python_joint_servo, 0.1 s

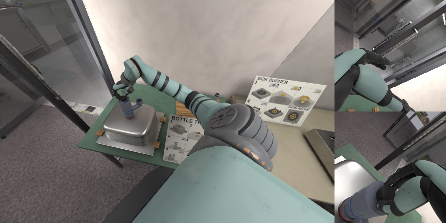R joints 39 42 -17 105 -157 100 154, 517 -208 295, 0 0 -100, 84 55 0, 25, tips 12 21 104, 18 57 105, 3 58 105. L joints 15 33 -6 131 47 -54 131, 480 149 432, 43 -90 10, -88 -39 27, 81, tips 13 10 103, 18 -89 104, 3 -89 105. Torso joints 324. Base. Head -46 49. Camera 73 -57 708, 42 -47 -78, -72 -70 4
right.servo_j([0.682, 0.739, -0.299, 1.826, -2.733, 1.737, 2.695])
right.gripper.move(0.025)
right.move_thumb(0.012, 0.021, 0.104)
right.move_index(0.018, 0.057, 0.105)
right.move_middle(0.003, 0.058, 0.105)
left.servo_j([0.266, 0.574, -0.110, 2.293, 0.823, -0.939, 2.283])
left.gripper.move(0.081)
left.move_thumb(0.013, 0.010, 0.103)
left.move_index(0.018, -0.089, 0.104)
left.move_middle(0.003, -0.089, 0.105)
torso.move(0.324)
base.move(0.000, 0.000, 0.000)
head.move(-0.802, 0.853)

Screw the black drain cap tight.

right.servo_j([0.684, 0.739, -0.299, 1.825, -2.733, 1.737, 2.696])
right.gripper.move(0.027)
right.move_thumb(0.012, 0.020, 0.104)
right.move_index(0.018, 0.059, 0.105)
right.move_middle(0.003, 0.060, 0.105)
head.move(-0.801, 0.852)
